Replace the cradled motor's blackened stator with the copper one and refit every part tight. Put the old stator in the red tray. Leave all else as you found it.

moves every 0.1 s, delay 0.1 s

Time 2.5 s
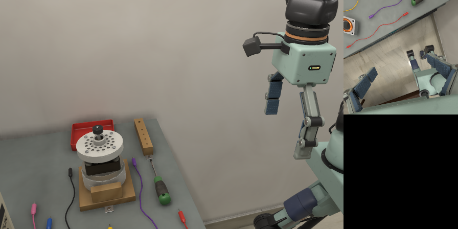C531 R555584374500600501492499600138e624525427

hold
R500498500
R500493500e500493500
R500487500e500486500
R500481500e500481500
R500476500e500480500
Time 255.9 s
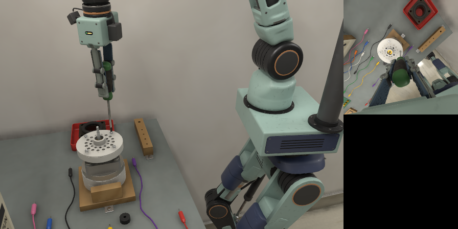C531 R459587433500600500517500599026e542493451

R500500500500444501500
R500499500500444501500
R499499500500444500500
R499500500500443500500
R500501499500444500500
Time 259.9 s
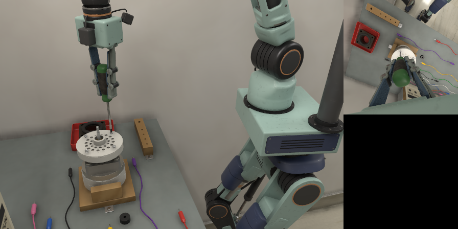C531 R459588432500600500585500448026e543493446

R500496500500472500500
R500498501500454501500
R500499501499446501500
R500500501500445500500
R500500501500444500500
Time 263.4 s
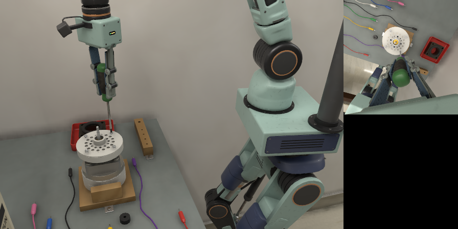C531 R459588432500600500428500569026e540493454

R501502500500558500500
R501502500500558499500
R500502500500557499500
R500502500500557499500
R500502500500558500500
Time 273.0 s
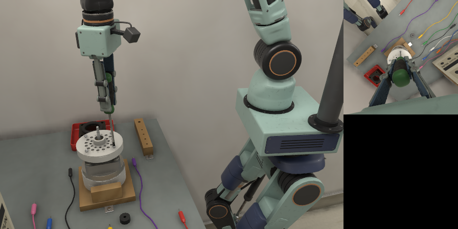C531 R464588415500600499473499404026e539494455

R499501501500553499500
R500501501500553500500
R500501501501553500500
R500501500501553499500
R500501501500553499500
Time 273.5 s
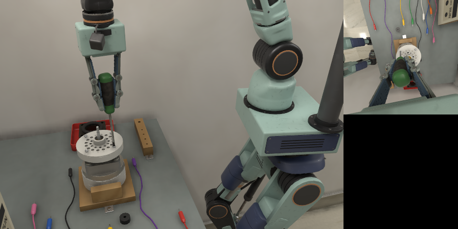C531 R464588415500600500408500460026e540493452

R501501501500553500500
R501501501500553500500
R500501500501553499500
R500501500500553499500
R500501500500553499500
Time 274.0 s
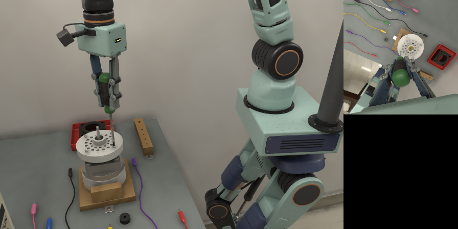C531 R464588416500600500422500562026e542493449

R501501500500553499500
R501501500500553499500
R501501499501554499500
R501501499501553499500
R500501499500552499500
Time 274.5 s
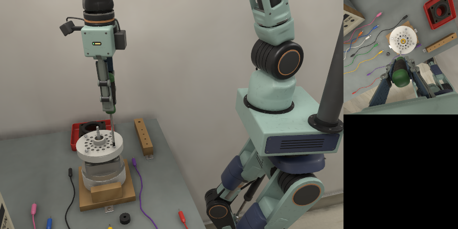C531 R464588416500600500509500600026e543493446

R500501500500553500500
R500501499500553500500
R500501499500553500500
R500501499500553499500
R500501499500554499500
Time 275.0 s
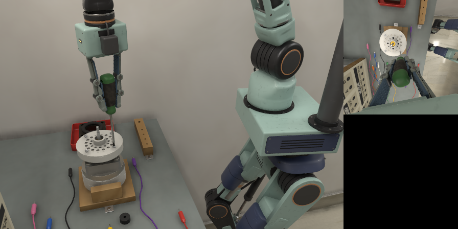C531 R464588415500600500583500556026e544493444

R500501499500553500500
R500501499500553500500
R499501500500553499500
R499501499500554499500
R499501499500553500500
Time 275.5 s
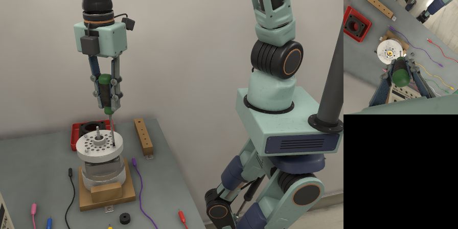C531 R464588415500600500592500461026e545493441

R499501499500549500500e503502490
R499501500500530500500
R499501500500511500500
R500501500
hold
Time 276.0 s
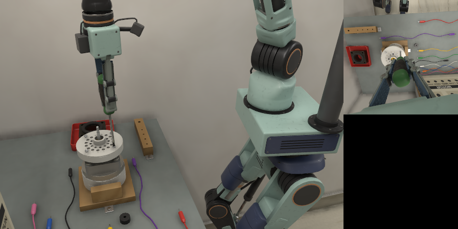C531 R464588415500600500547500412026e545494437

R500501500500499500500
R500499500500496500500
R500497500500489500500
R500496500500471500500
R500497500500453501500
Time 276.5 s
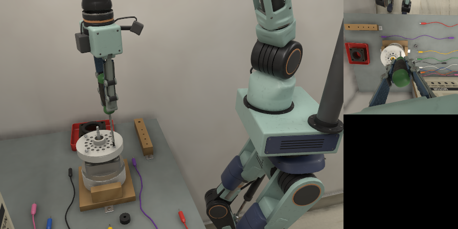C531 R464587415500600500558500419026e546494438

R500499500500446501500
R501500500500444500500
R501500500499444500500
R500499501499444501500
R500499501500444501500
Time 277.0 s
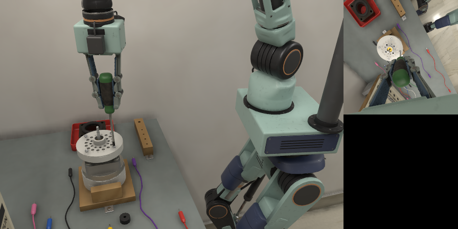C531 R464587415500600500600500506026e545493441

R501500501500444500500
R500500501500444500500
R500500501500444501500
R500499500500445501500
R500500500500443500500
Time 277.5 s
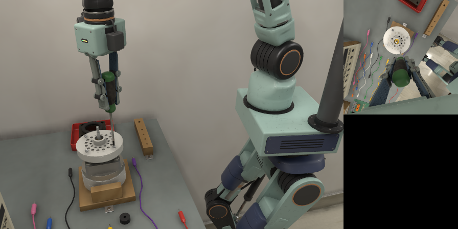C531 R464587416500600500545500589026e544493445

R499500501500444500500
R499500501500445500500
R499500501500444501500
R499500500500443501500
R500500500499444500500
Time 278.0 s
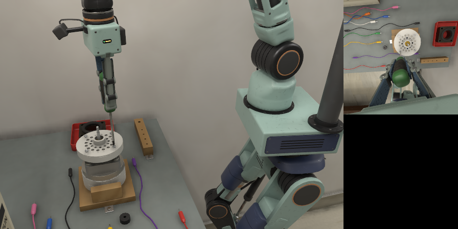C531 R464587416500600500445500583026e542493447

R500499500500444500500
R499500500500443501500
R499500499500444501500
R500500499500444500500
R500500499500447500500
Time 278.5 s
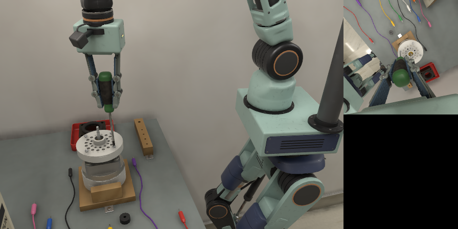C531 R463587416500600500400500493026e541493450

R500502500500460501500
R500504500500478501500
R500504500500510500500
R500502501500540499500
R500502501500553499500
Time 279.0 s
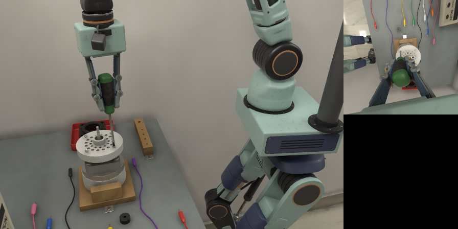C531 R463588415500600500407500464026e540493452

R501502501500556500500
R501502500501557500500
R500502500500557499500
R500502500500558499500
R501502500500557499500
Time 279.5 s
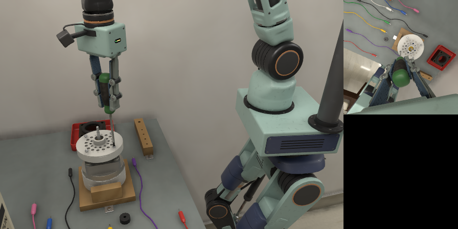C531 R464588416500600500421500561026e541493449

R501502500500557500500
R501502500500557500500
R500502499500558499500
R500502499500557499500
R500502499500557499500
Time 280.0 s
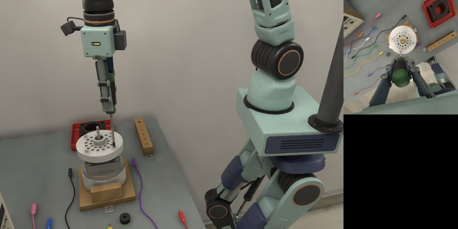C531 R464588416500600500514500599026e543493446

R501502499500557500500
R500502499500558500500
R500502499500557499500
R499502499500557499500
R500502499500557500500
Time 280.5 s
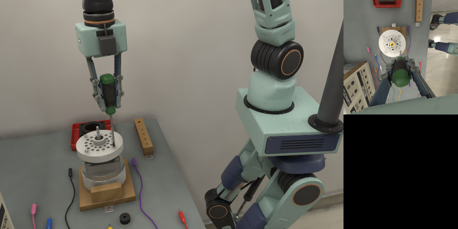C531 R464588415500600500593500537026e544493443

R500502499500557500500
R499502499500557499500
R499502499500557499500e502502489
R499502499501553500500
R500502499501534500500
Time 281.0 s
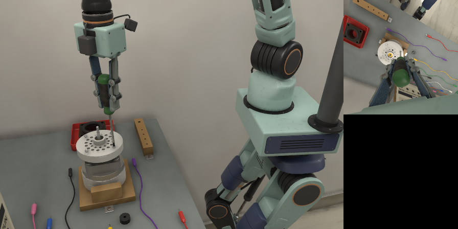C531 R464588415500600500579499439026e545494440

R500502500500512500500
R500502500
hold
hold
R500499500500497500500
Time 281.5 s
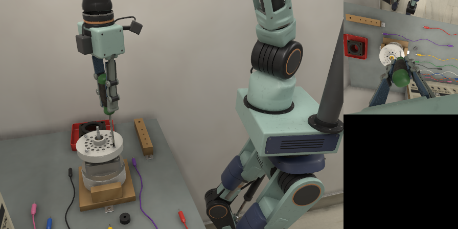C531 R464588415500600500566500425026e545494438

R500497500500490500500
R500497500500472500500
R501498500500454501500
R501499500500446501500
R501499501500443500500
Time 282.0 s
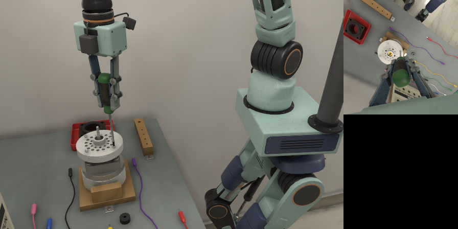C531 R464587415500600500594500466026e545493440

R500500501500444500500
R500500501499444500500
R500500501499444500500
R500500501500444501500
R500499500500445501500
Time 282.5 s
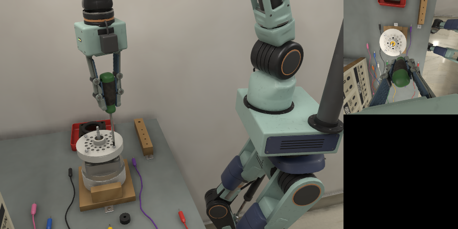C531 R464587416500600500577500564026e544493443

R500499500500443500500
R500500501500443500500
R499501501500444500500
R499500500499444501500
R499499500499444501500
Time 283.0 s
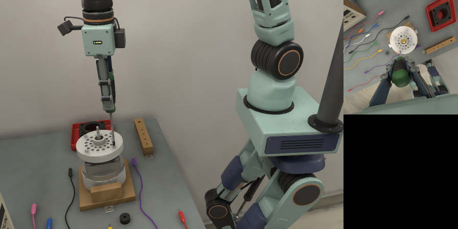C531 R464587416500600500482500598026e543493446

R500499500500444501500
R500500500500443501500
R500500500500444500500
R499500500500445500500
R499500499500445501500
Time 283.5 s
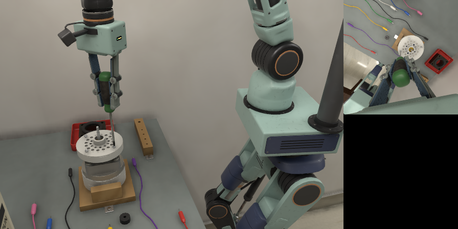C531 R464587416500600500406500534026e542493449

R500500499500444501500
R500499499500443501500
R500500499500447500500
R500503500500458500500
R500505500500478500500
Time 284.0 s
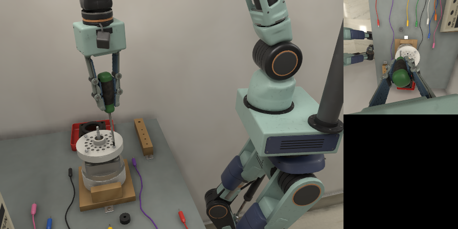C531 R463587415500600500421500439026e540493452

R500504500500511500500
R500502501500540500500
R500502501500554500500
R500502501500557499500
R500502500500558499500
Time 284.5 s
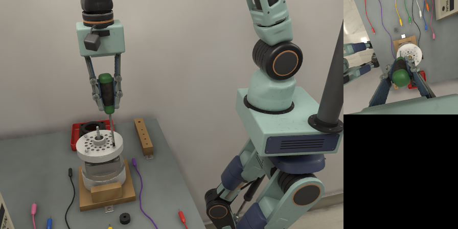C531 R463588416500600500402500481026e540493451

R500502500501557499500
R501502500501558500500
R501502500500557500500
R501502501500558500500
R500502500500557499500
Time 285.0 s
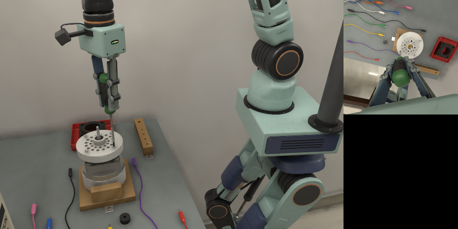C531 R464588416500600500435500576026e542493448

R500502500500557499500
R501502500500557500500
R501502499501558500500
R500502499500558499500
R500502499500558499500
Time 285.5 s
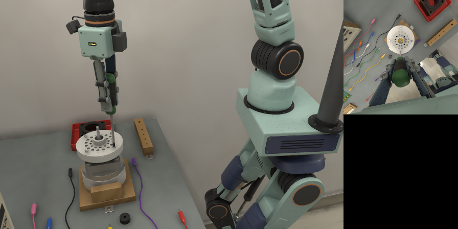C531 R464588416500600500533500594026e543493446

R500502499500557500500
R500502499500558500500
R500502499500558499500
R499502499500558499500e503501490
R500502499500558500500
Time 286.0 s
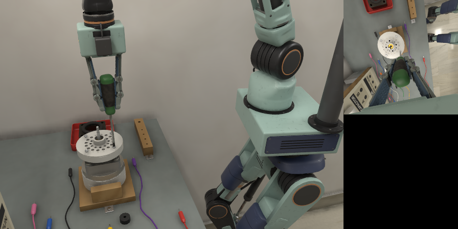C531 R464588415500600500598500519026e544493443

R500502499501557500500
R499502499500554500500
R499502500500534499500
R500502500500513500500
hold
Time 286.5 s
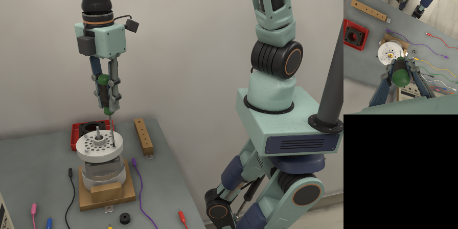C531 R464588415500600500582500443026e545494439

hold
R500500500500497500500
R500497500500490500500
R500497500500472500500
R501498500500454500500
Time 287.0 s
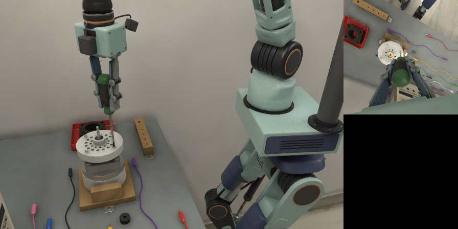C531 R464588415500600500585500447026e545494439

R500499501500446501500
R500499501500445501500
R501499501500444500500
R501500500500444500500
R500500501499443500500
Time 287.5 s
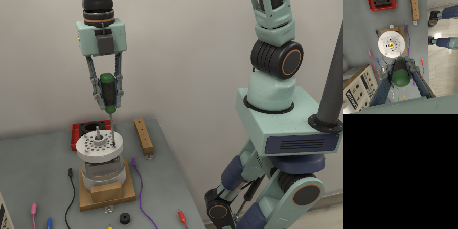C531 R464587415500600500588500548026e544493442

R500500501499444500500
R499500501500445501500
R499500500500444501500
R500499501500444501500
R500499501500443500500
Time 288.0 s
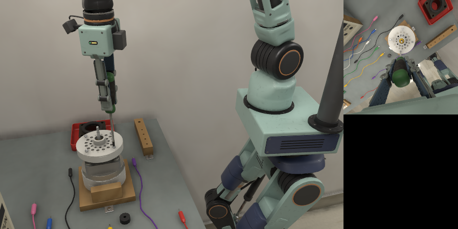C531 R464587416500600500503500600026e543493445

R500500500500444500500
R499501500500445500500
R499500500500445501500
R499499500499444501500
R499499499500444501500
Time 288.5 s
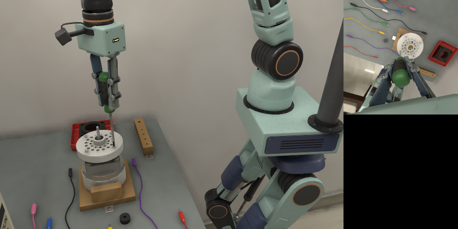C531 R464587416500600500415500553026e542493448

R499500499500443500500
R500500499500444500500
R500500500500443501500
R500499500499444501500
R500500499500447501500
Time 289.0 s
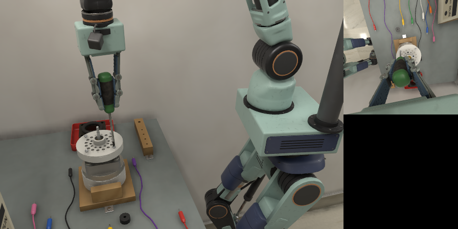C531 R463587415500600500412500453026e540493451

R500503499500458500500
R500505499500478500500
R500504500500510500500
R500502501500540500500
R500502501500554499500
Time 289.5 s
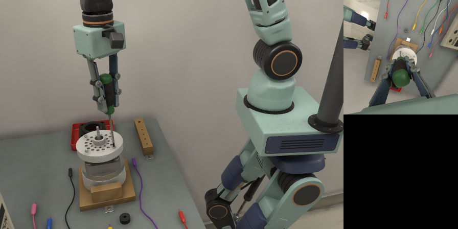C531 R463588415500600500432500427026e539494453

R500502501500557499500
R500502500500557499500
R501502500500557499500
R501502500500558499500
R501502500500558500500
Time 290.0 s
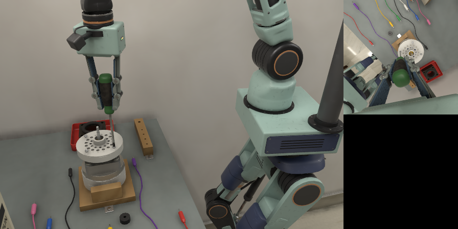C531 R463588416500600500402500521026e541493450

R501502500500558499500
R500502500500557499500
R500502500500558499500
R501502499500558500500
R501502499500558500500
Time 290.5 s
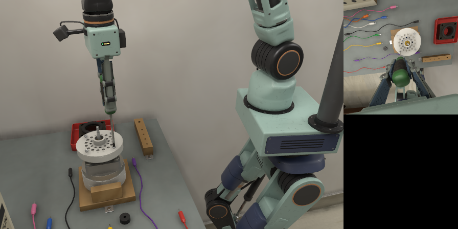C531 R464588416500600500470500596026e542493447

R500502499500557499500
R500502499500558499500
R500502499500558499500e504500490
R501502499500557500500
R500502499500558500500
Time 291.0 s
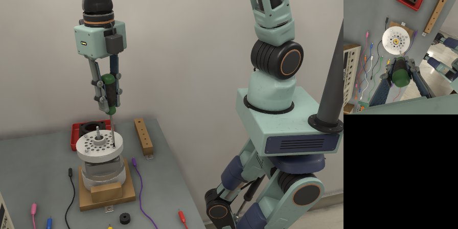C531 R464588416500600500568500574026e543493444

R500502499500558499500
R499502499500558499500
R500502499500558499500
R500503499500553500500
R500503499500534500500
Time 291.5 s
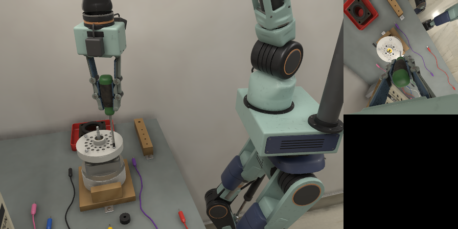C531 R464588415500600500598500478026e545493440

R500502499500513500500
hold
hold
R500500500500497500500
R500497500500490500500
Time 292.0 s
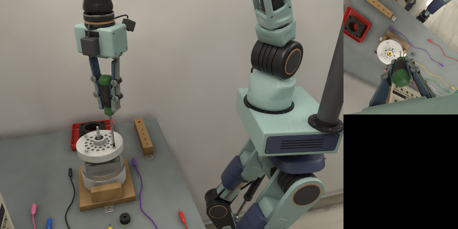C531 R464588415500600500592500460026e545494439

R500497500500472500500
R500498501499454500500
R500499501499446500500
R500499501500445501500
R501499500500445501500
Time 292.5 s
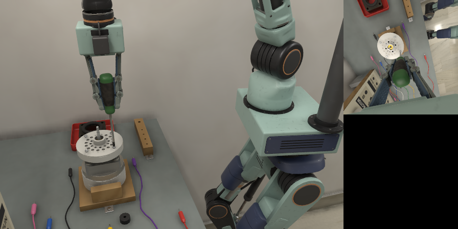C531 R464588415500600500598500520026e544493441

R501500500500444501500
R500500501500443500500
R499500502500444500500
R499500501500444500500
R500500500500444501500
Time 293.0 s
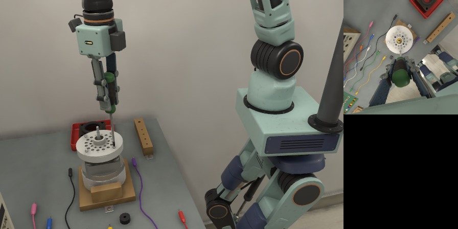C531 R464588416500600500523500597026e543493445

R500500500500444501500
R499499501500443501500
R499499501500444500500
R499500500500443500500
R500500499500444500500
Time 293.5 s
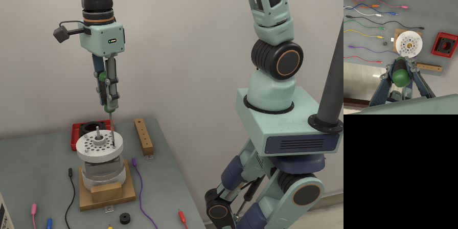C531 R464587416500600500427500568026e542493448

R499500500500444501500
R499500500499444501500
R500500500499445500500
R500499499500444500500
R500499499500443501500
